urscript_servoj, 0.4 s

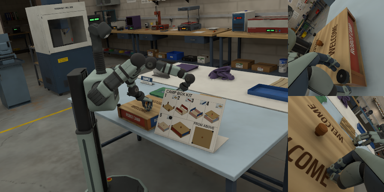R joints 126 -9 67 133 55 27 15, 318 75 905, 1 0 -100, 82 57 1, 0, tips 9 35 101, 19 39 104, 4 42 105, -9 35 51. L joints 109 -5 3 48 -29 -99 -155, 526 158 914, 0 0 -100, 98 -18 0, 46, tips 13 -10 104, 20 -68 105, 6 -69 105, -9 -34 55. Torso joints 706. Base. Camera 480 -1580 1613, -10 93 -34, 99 7 -10
servoj([2.2057, -0.1627, 1.1776, 2.3161, 0.9591, 0.4755, 0.2598]) # right
rq_move(255) # right
set_thumb([0.009, 0.035, 0.101]) # right
set_index([0.019, 0.039, 0.104]) # right
set_middle([0.004, 0.042, 0.105]) # right
set_ring([-0.009, 0.035, 0.051]) # right
servoj([1.8986, -0.0811, 0.0453, 0.8398, -0.5048, -1.7201, -2.7005]) # left
rq_move(109) # left
set_thumb([0.013, -0.010, 0.104]) # left
set_index([0.020, -0.068, 0.105]) # left
set_middle([0.006, -0.069, 0.105]) # left
set_ring([-0.009, -0.034, 0.055]) # left
set_torso([0.706])
set_base([0.000, 0.000, 0.0000])

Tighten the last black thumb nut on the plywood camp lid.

servoj([2.2008, -0.1647, 1.1734, 2.3154, 0.9568, 0.4771, 0.2580]) # right
rq_move(254) # right
set_thumb([0.008, 0.037, 0.101]) # right
set_index([0.020, 0.040, 0.104]) # right
set_middle([0.004, 0.044, 0.105]) # right
set_ring([-0.009, 0.035, 0.050]) # right
servoj([1.9238, 0.0589, 0.2115, 0.8926, -0.3099, -1.6595, -2.4952]) # left
rq_move(107) # left
set_thumb([0.013, -0.009, 0.104]) # left
set_index([0.020, -0.069, 0.105]) # left
set_middle([0.006, -0.070, 0.105]) # left
set_ring([-0.009, -0.033, 0.055]) # left
set_base([0.000, 0.000, 0.0004])
